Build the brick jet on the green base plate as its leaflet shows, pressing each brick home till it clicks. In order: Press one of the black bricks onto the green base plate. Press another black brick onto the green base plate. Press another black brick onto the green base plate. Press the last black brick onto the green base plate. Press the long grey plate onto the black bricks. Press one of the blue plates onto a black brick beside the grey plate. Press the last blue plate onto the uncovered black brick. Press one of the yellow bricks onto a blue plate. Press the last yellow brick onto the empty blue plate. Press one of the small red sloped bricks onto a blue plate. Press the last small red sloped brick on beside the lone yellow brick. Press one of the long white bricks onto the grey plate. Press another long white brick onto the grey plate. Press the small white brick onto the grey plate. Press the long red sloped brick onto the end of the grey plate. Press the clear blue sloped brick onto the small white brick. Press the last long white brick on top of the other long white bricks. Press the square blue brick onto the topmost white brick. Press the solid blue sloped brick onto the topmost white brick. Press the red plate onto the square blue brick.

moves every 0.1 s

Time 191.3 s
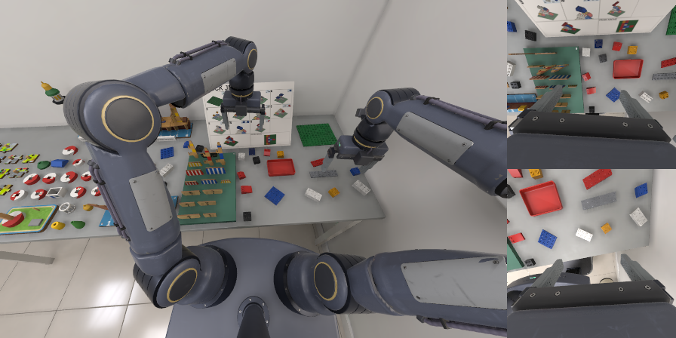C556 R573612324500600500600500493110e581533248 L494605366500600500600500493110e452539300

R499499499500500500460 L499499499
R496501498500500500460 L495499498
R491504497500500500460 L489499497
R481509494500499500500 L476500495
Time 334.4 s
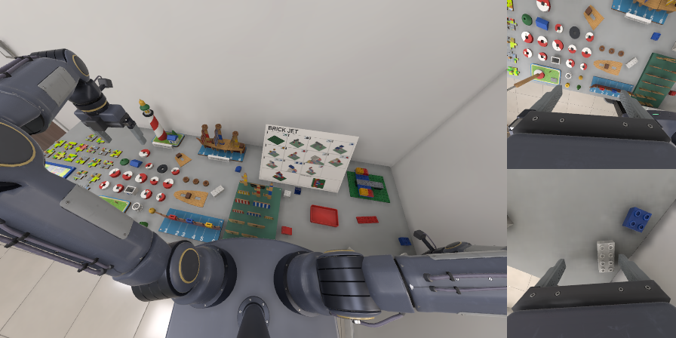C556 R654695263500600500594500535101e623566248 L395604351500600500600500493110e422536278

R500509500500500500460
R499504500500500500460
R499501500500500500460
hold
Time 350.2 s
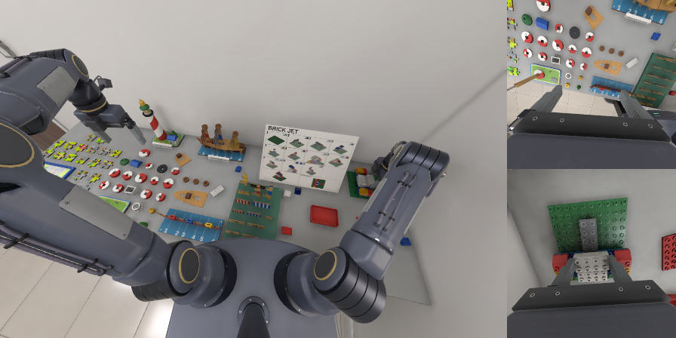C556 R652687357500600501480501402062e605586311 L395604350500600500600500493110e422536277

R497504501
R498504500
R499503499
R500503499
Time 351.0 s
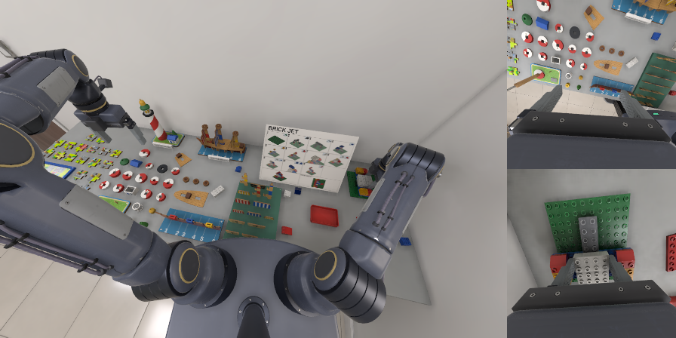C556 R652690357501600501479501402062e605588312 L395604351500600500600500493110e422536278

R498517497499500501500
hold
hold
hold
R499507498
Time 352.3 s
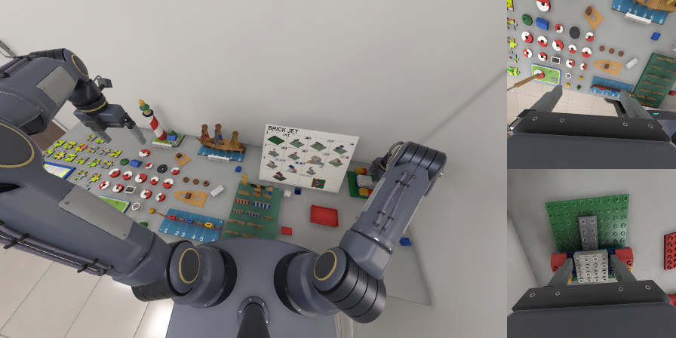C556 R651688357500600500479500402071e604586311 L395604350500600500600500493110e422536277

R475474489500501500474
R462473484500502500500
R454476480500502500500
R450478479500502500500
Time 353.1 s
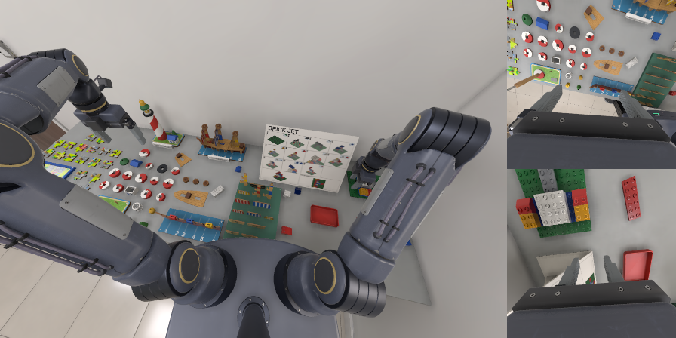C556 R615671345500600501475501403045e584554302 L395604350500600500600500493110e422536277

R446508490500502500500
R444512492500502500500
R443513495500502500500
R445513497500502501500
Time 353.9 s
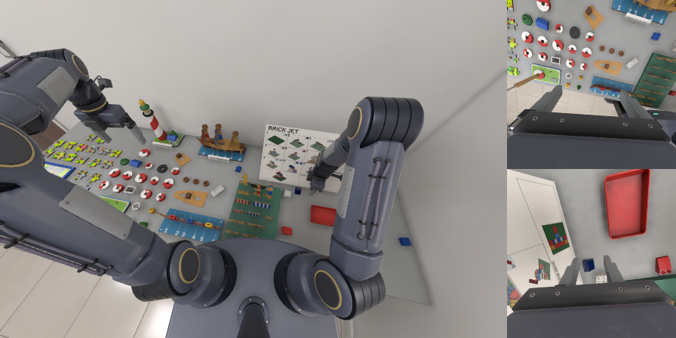C556 R569681343500600501469501405045e558552309 L395604350500600500600500493110e422536277

R446513507500502501500
R451513507
R461512505500501500500
R477512503
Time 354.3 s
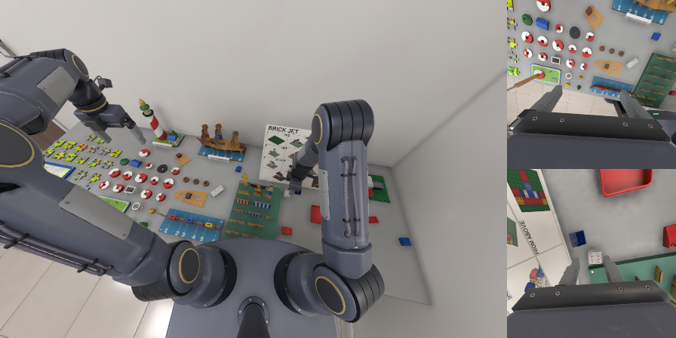C556 R548687346500600500467500406045e543557313 L395604350500600500600500493110e422536277

R492512501
R499508500
hold
hold
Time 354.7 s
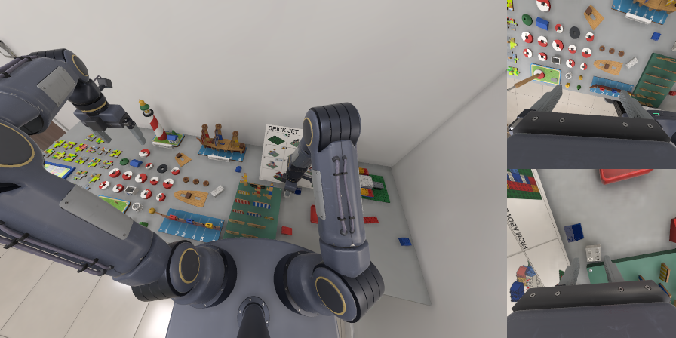C556 R546690347500600500467500406045e542560315 L395604350500600500600500493110e422536277

hold
R501500499
hold
R502501499
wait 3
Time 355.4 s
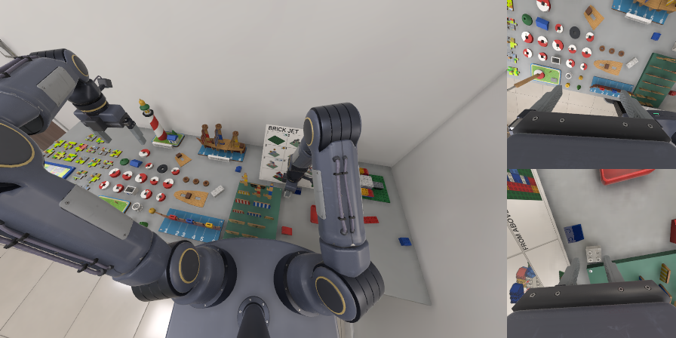C556 R546691347500600500467500406045e542560315 L395604350500600500600500493110e422536277

R501503498
R501507496
R500512496
R500515497
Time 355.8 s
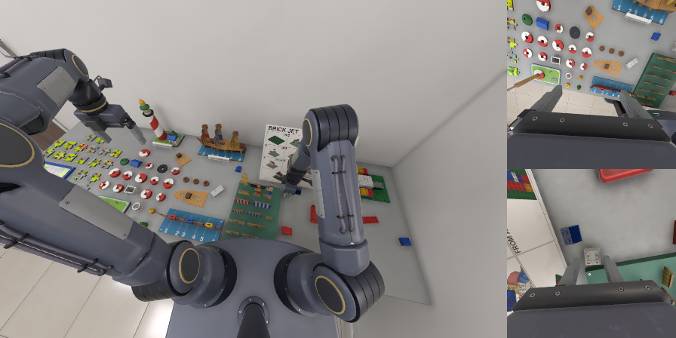C556 R546694346500600500467500406045e542562317 L395604350500600500600500493110e422536277

R500514498
R501509499500500500460
R501504499500500500460
R502501499500500500460
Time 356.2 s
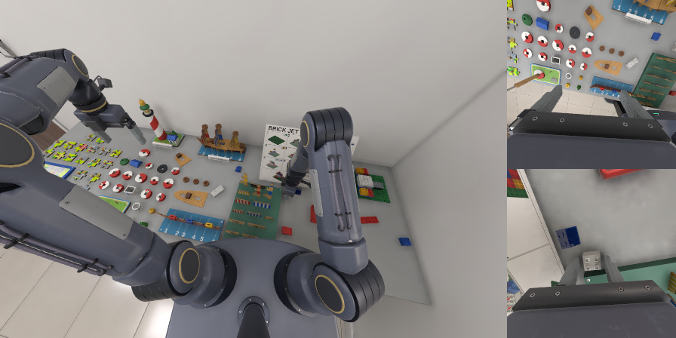C556 R546698345500600500467500406043e542565319 L395604350500600500600500493110e422536277

hold
R501500499500500500464
hold
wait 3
R501493499
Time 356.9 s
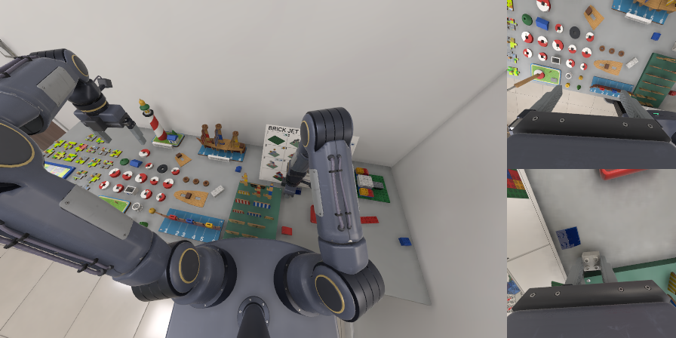C556 R547698345500600500467500406030e542566319 L395604350500600500600500493110e422536277

R503486499
R514480500
R527477501500499500500
R540476502
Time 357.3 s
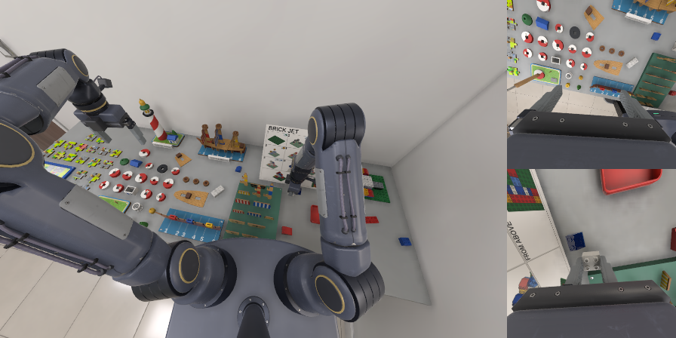C556 R552691346500600500467500405030e546560316 L395604350500600500600500493110e423536277

R548477503500498500500e538485489
R551477504e539487489
R552477504500498500500e536489488
R551477504e530491488
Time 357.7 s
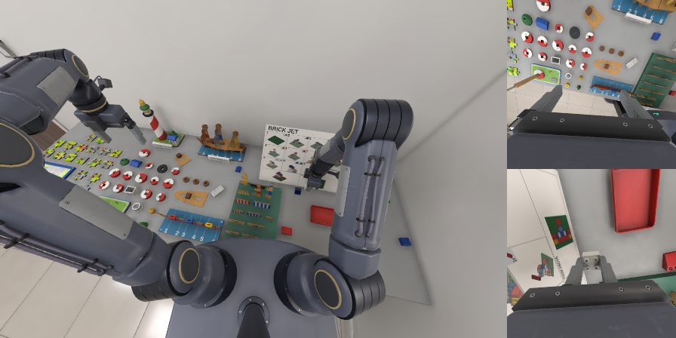C556 R572681347500600500470500405030e561554310 L395604350500600500600500493110e422536277

R552477504500498500500
R551477504
R552477504500498500500
R551477504
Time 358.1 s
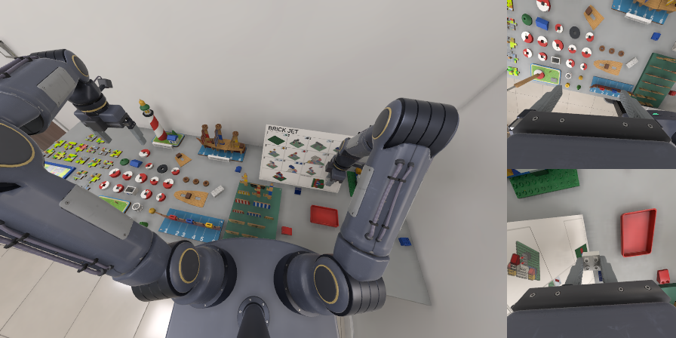C556 R594672349500600500472500404030e573551305 L395605350500600500600500493110e422536277

R551477504500499500500
R551479504500498500500
R550482503
R545490503
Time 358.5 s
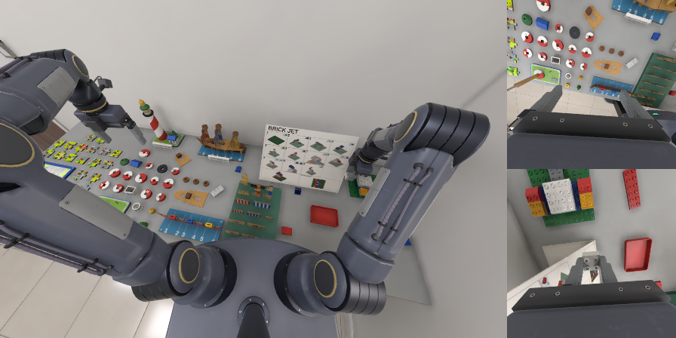C556 R615663350499600500474500403030e582553302 L395605350500600500600500493110e422536277

R542499503501499499500
R544511504501498499500
R547519504500498500500
R550524504500498500500
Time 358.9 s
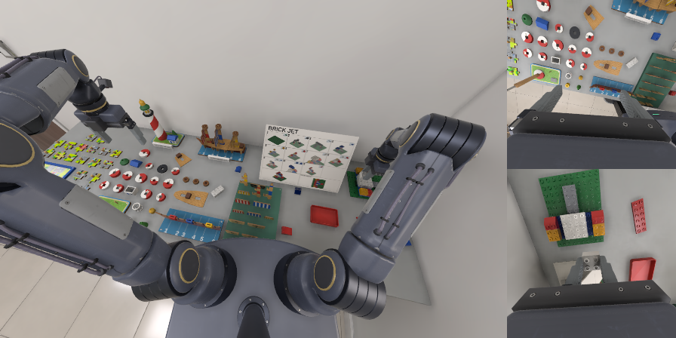C556 R634666352500600500476500403030e592561305 L395605350500600500600500493110e422536277

R550525504
R549524503501499499500
R545523503501499500500
R534524503
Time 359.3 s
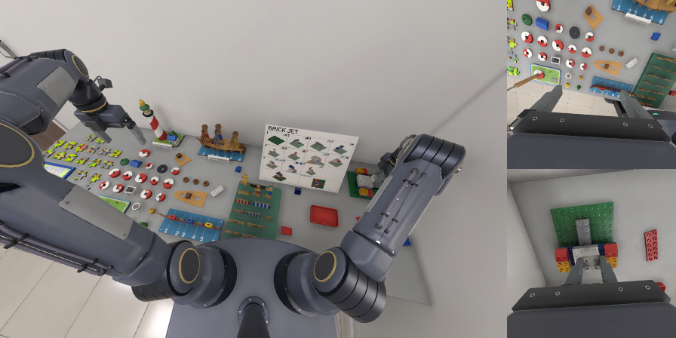C556 R654677353499600500478500402030e604579308 L395604350500600500600500493110e422536277

R522524502500499499500
R510521501
R503515500
R500508499
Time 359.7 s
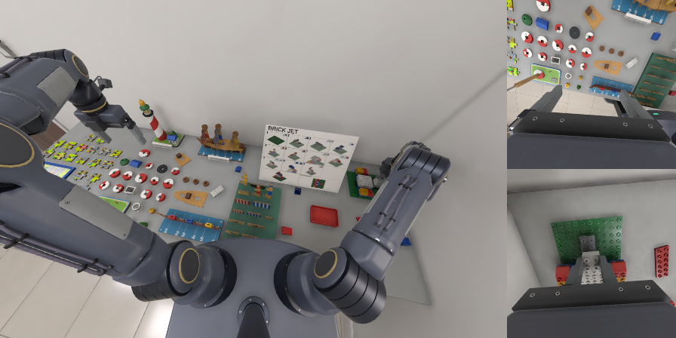C556 R660686354500600500479500402030e608590309 L395604350500600500600500493110e422536277

hold
hold
hold
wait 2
R498498500
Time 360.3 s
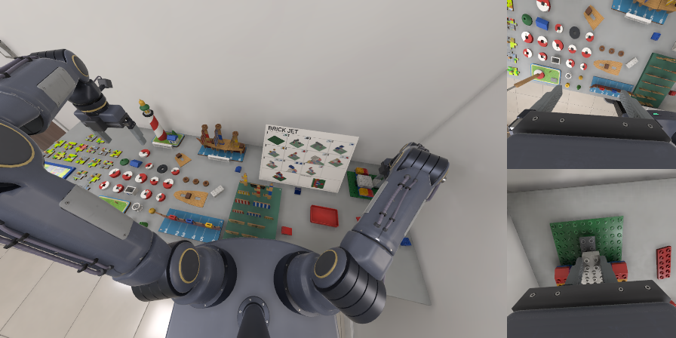C556 R660687354500600500479500402030e608590309 L395604350500600500600500493110e422536277

hold
R499498499
hold
hold
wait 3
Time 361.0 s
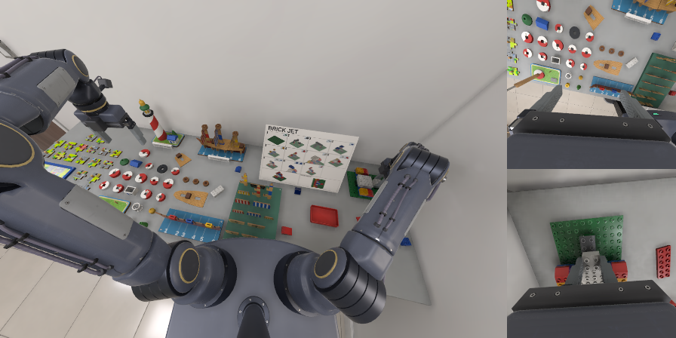C556 R660686354500600500479500402030e608590309 L395604350500600500600500493110e422536277

R498501501
R497503503
R497504503
R499504502
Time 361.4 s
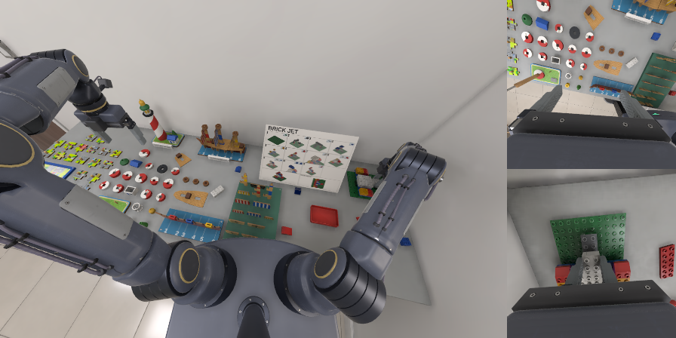C556 R659688355500600500479500402030e607591310 L395604350500600500600500493110e422536277

R499504501
R499503499
R499503499
R500503499
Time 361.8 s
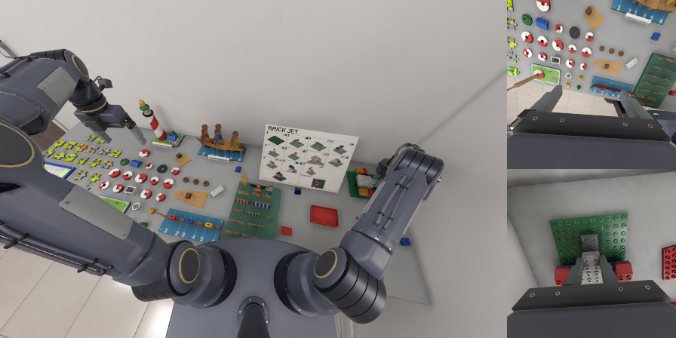C556 R659689356500600500479500402030e607592310 L395604350500600500600500493110e422536277

R499506499
R499510498
R498512498
R498513498
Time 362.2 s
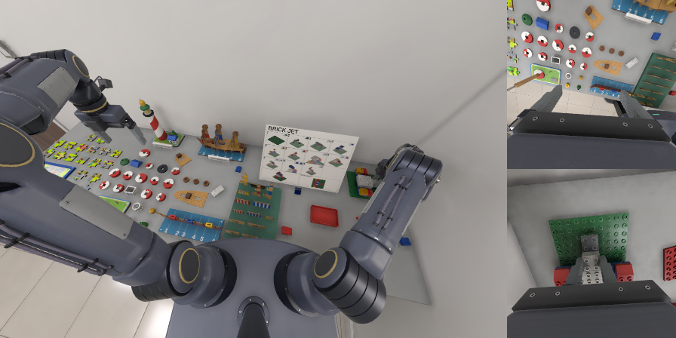C556 R659690356500600500479500402030e608593311 L395605351500600500600500493110e422536278

hold
R498513497
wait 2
R499506498
R499500499500500501510
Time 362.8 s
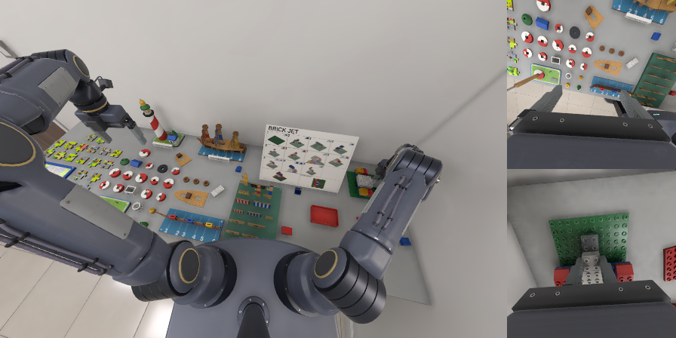C556 R659690356501600501479501402030e608593311 L395605351500600500600500493110e422536278

R499499499500500501509
hold
hold
hold
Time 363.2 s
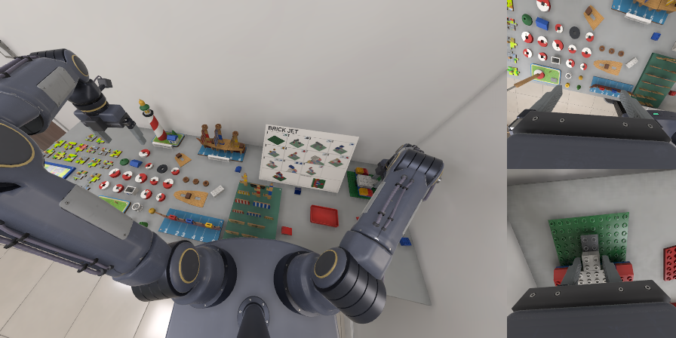C556 R659690356500600500479500402039e608592310 L395604350500600500600500493110e422536277

hold
R500498499
R500492499
R498486498
R489480494
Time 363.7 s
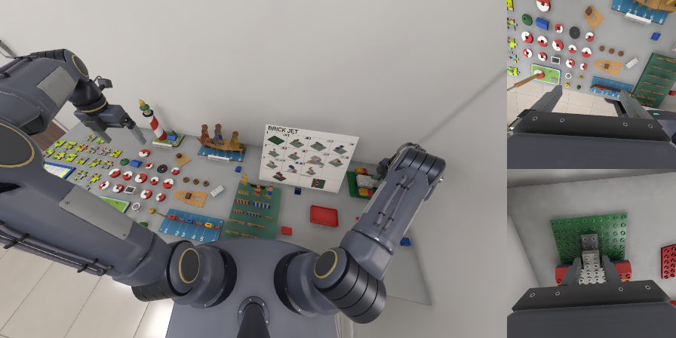C556 R659688355500600501479500402039e607590310 L395604350500600500600500493110e422536277

R478479489500499500506
R464483483
R454491478
R449496476
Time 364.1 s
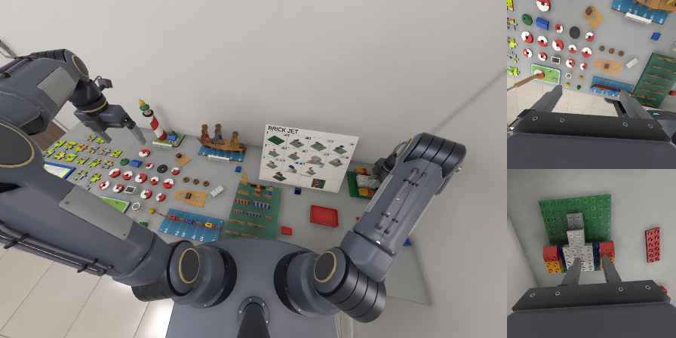C556 R645681349500600501480501402041e600573307 L395604350500600500600500493110e422536277

R449497475499499500500
R447497474
R447497474
R447497474500499501500
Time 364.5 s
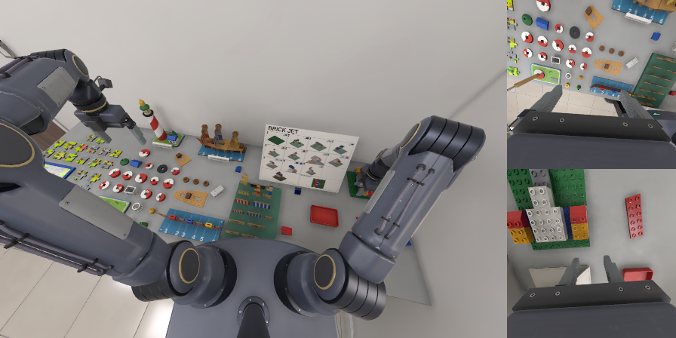C556 R624680340500600500481500402045e591560304 L395604350500600500600500493110e422536277

R447497474
R448496475
R449496475499499500500
R448497475
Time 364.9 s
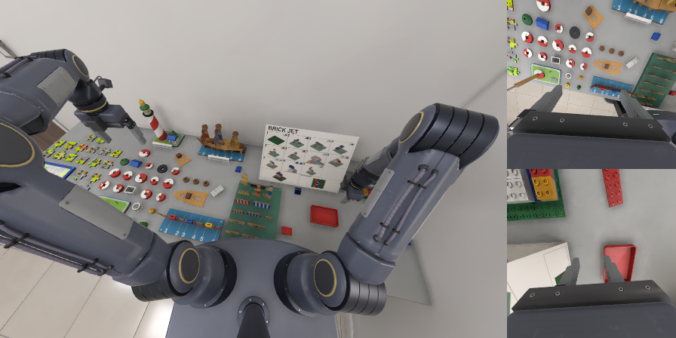C556 R602679330500600501482501402045e581551300 L395604350500600500600500493110e422536277

R448497475500499500500
R449497476
R449497475
R448497475
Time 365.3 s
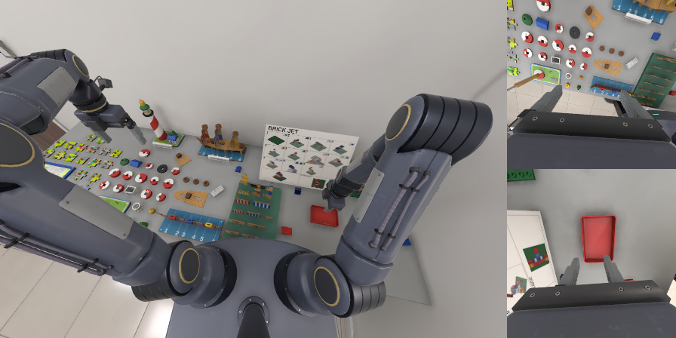C556 R580678320500600501483501401045e569545298 L395604350500600500600500493110e422536277

R449497475500499501500
R449497475
R447497474499499500500
R448497475499499500500
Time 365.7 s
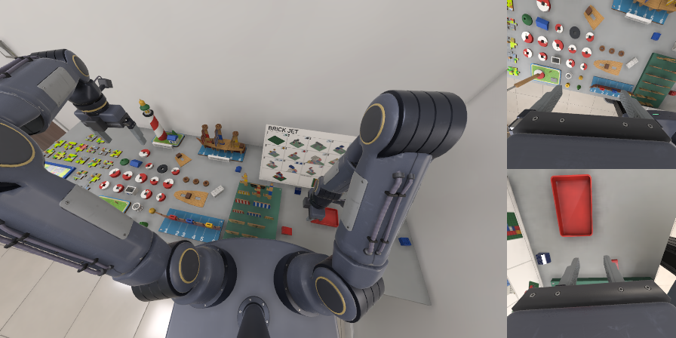C556 R558677311500600500484501401045e554541296 L395605350500600500600500493110e422536277

R449499476
R458507480
R467516483500499501500
R480525490
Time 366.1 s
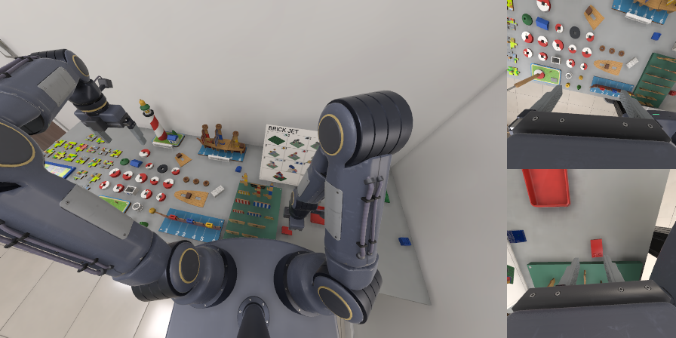C556 R540679303501600500485500401045e539543296 L395605351500600500600500493110e423536278

R490530495
R497526498
R500519499
R501509499
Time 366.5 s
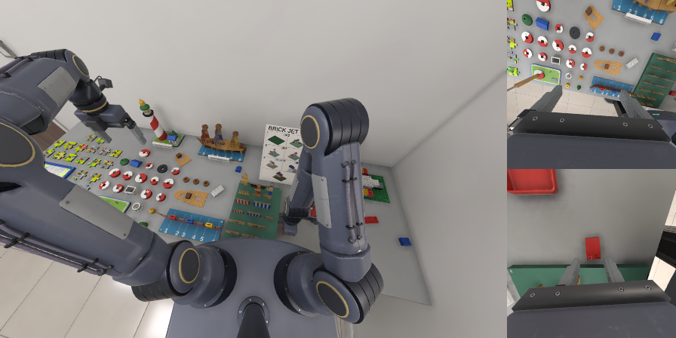C556 R537690301500600500486500401045e538554309 L395605350500600500600500493110e422536277

R501503499
hold
hold
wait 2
R501500500
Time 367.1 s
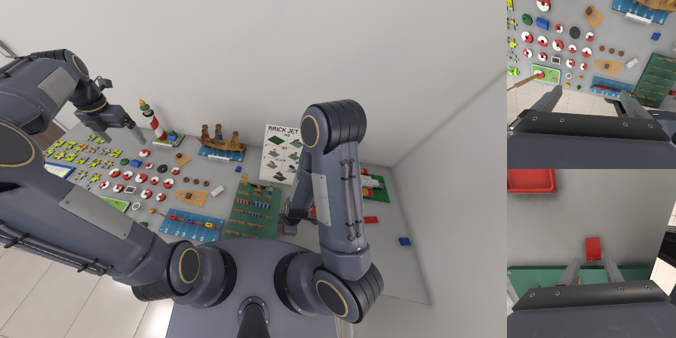C556 R537691301500600500486500401045e539555310 L395605350500600500600500493110e422536277

R502501500
hold
R501500499
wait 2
R502502497
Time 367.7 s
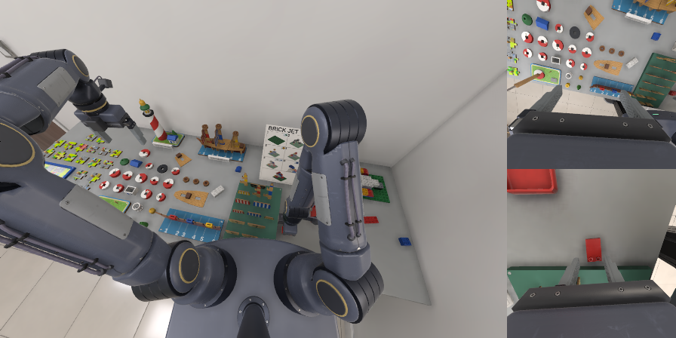C556 R537691301500600500486500401045e539555310 L395605350500600500600500493110e422536277

R502506495
R502512495
R501515496
R501513498e495516511
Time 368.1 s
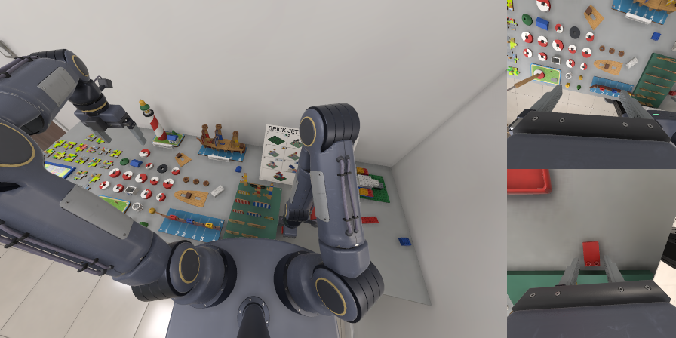C556 R538696300500600500486500401045e540560315 L395605350500600500600500493110e422536277

R501508499501500500460e495510506
R502504499501500499460e499506504
R502502499500500500460e502503503
Re501501501
